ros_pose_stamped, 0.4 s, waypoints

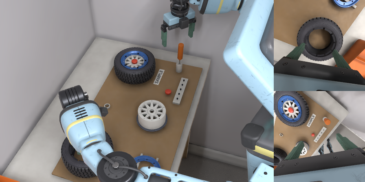R 595 -267 243, 0 1 -100, -42 -91 -1, 110. L 626 254 124, -1 1 -100, -54 84 1, 94. Base. Camera 43 627 1078, 45 -51 -74, -78 -63 -4
right_pose: {position: {x: 0.5953, y: -0.2673, z: 0.2427}, orientation: {x: -0.977, y: 0.213, z: 0.000, w: 0.004}}
right_gripper: {position: 0.1100}
left_pose: {position: {x: 0.6263, y: 0.2535, z: 0.1240}, orientation: {x: 0.279, y: -0.960, z: -0.004, w: 0.005}}
left_gripper: {position: 0.0940}
base: {forward: 0.0000, left: 0.0000, turn_left: 0.000}

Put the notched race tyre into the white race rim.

right_pose: {position: {x: 0.5961, y: -0.2684, z: 0.2426}, orientation: {x: -0.977, y: 0.214, z: -0.002, w: 0.005}}
left_pose: {position: {x: 0.6251, y: 0.2534, z: 0.1221}, orientation: {x: 0.278, y: -0.961, z: -0.004, w: 0.004}}
base: {forward: -0.0001, left: -0.0001, turn_left: 0.000}
